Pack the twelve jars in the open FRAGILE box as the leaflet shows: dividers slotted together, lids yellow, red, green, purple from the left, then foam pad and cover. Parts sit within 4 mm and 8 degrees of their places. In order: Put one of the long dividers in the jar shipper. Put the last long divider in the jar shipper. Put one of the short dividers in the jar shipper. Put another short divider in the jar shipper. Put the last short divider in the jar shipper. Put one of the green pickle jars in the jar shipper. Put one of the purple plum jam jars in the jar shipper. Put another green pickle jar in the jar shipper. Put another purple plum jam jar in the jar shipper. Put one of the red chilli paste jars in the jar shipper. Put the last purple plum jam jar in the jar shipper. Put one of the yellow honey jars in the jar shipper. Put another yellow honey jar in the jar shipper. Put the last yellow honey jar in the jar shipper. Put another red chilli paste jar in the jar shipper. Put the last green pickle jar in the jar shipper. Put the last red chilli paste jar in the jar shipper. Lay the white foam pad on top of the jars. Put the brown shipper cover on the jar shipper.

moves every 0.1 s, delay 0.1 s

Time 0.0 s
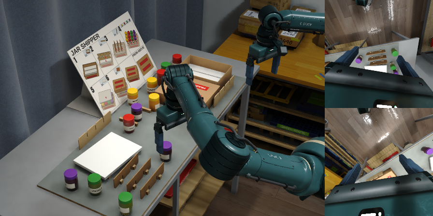C535 R586710590500600499420499440110e661666593 L514713509500600500420500440110e535661437

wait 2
L499500498
L497499496
L495499493
L493498490501500501500e503501491
L492498488e505500489
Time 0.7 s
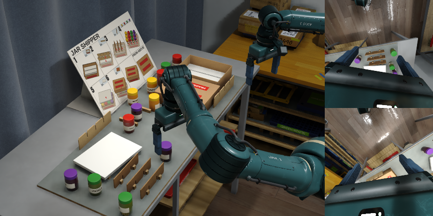C535 R586710590500600499420499440110e661666593 L512712506500600500420500440110e536661435

L492498486501500501500e504502488
L490499483501500500500e504504486
L489500481502500500500e504506484
L489501480e504508483
L490502478502501500500e505509483
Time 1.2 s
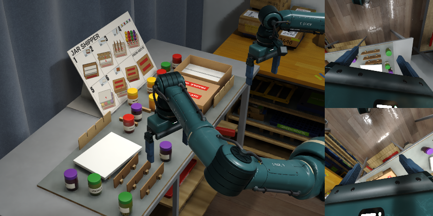C535 R586710590500600499420499440110e661666593 L507712497499600503420501440110e538664427

L490503477502502500500e505511482
L491505478502502499500e504513483
L492507479502502498500e503514484
L492510480503504498500e503517484
L494512482503505498500e502520485
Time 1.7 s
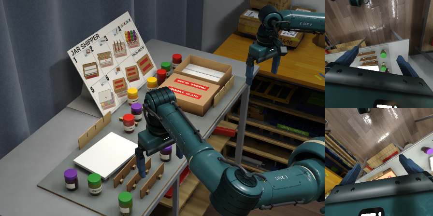C535 R586710590500600499420499440110e661666593 L502715485502600509417506445110e540672417

L496514484503506498500e501520488
L497515487503507498500e501520489
L498516491503509497500e499522492
L499517495503510497500e497523495
L500518500503511498500e496524497
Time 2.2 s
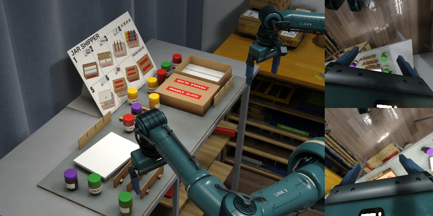C535 R586710590500600499420499440110e661666593 L501723479509599515410514458110e540684412

L502518504503512498500e494523501
L502516507503514499500e493521504
L502514510503515499500e492519506
L503513514503515500500e491516508
L504511516502516500500e489514512
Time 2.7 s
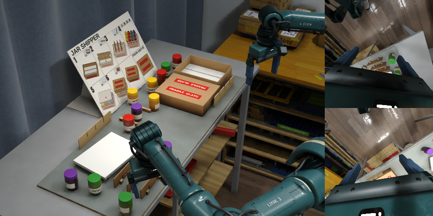C535 R586710590500600499420499440110e661666593 L502732484515597518403518484110e536695414

L504509517501517501500
L504506518501517502500
L503503518501516503500e490508516
Re500499500 L503501518500516503500e491502516
L502500518499516504500e491499516
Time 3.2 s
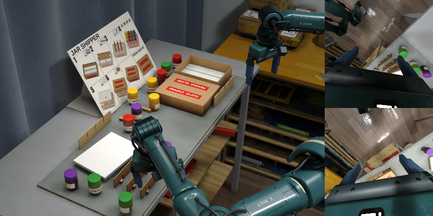C535 R586710590500600499420500440110e661666593 L504735493517598514402515514110e531700422

Re500500499 L502496518499517505500e491496517
L501495516499515505500e493496515
L500494512499513505500e494495514
Re500498500 L500494511498513505500e495492513
L499493510498512505500e496491512
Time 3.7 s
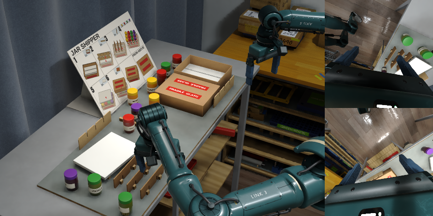C535 R586710590500600499420500440110e661666593 L504732501511599507409507541110e527697430

L499493509498510505500e497491510
L499493507498509505500e497492509
L499493506498508504500e498493507
L499494504498506503500e498493507
L498494503498505503500e499493505
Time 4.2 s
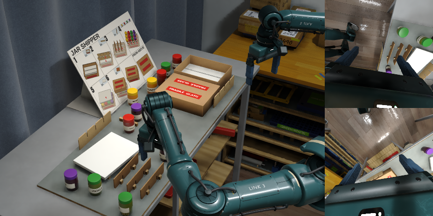C535 R586710590500600499420499440110e661666593 L503729505503600502416502555110e525693435

L498495502498504503500
L499496502499503502500
L500498502499502501500
L500499501
hold
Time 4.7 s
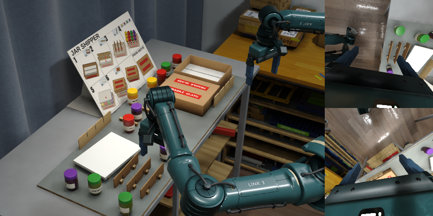C535 R586710590500600499420499440110e661666593 L503727505500600500419500559110e525691437

hold
B502499500
B507497501
B515493503
B523488504
B531484505
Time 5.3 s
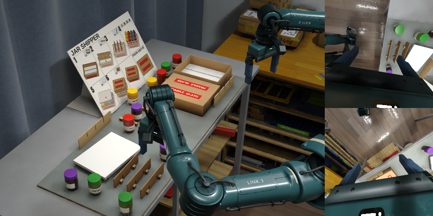C535 R585709594500600499420500439110e659666599 L502727509500600500419500558110e524691442

L500500501 B538482506
B544479508
B549476509
B553474509
B557472509
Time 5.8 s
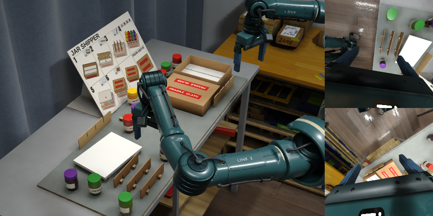C535 R577710618500600499422500437110e650666626 L496727530500600500417500556110e520691465

B560471510
B563470511
B564469511
B563469511
B561470511
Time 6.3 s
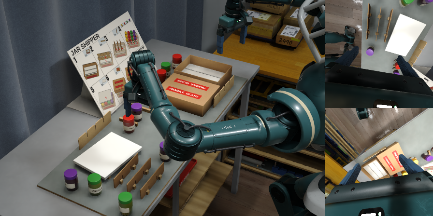C535 R564710651500600499425499434110e637666663 L487727560500600500415501553110e514691496

B560472510
B557473509
B552475509
B547477508
B542480507
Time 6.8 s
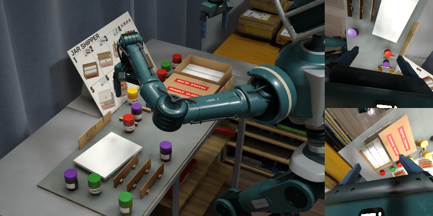C535 R552710681500600499427499432110e625666694 L478727588500600500413501550110e507691524

B535483506
B528486505
B520489504
B513494502
hold
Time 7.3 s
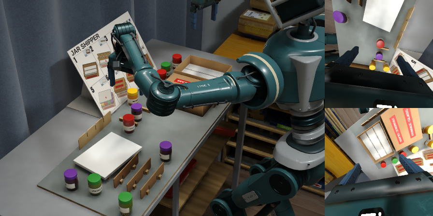C535 R545710697500600499428499430110e618666709 L473727602500600500412501548110e504691537

hold
hold
hold
hold
hold
